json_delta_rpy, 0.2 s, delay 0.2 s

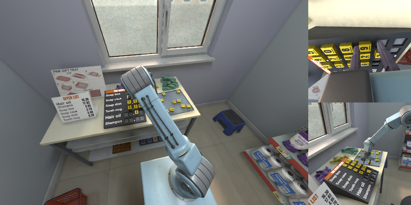R 624 144 103, 23 1 -97, -96 -15 -23, 38. Camera 18 169 731, 67 -14 -73, -21 -98 0

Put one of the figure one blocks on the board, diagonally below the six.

{"arm": {"position": {"x": -4.8, "y": -41.1, "z": -2.9}, "rotation": {"roll": -1.8, "pitch": 1.8, "yaw": 7.7}}}
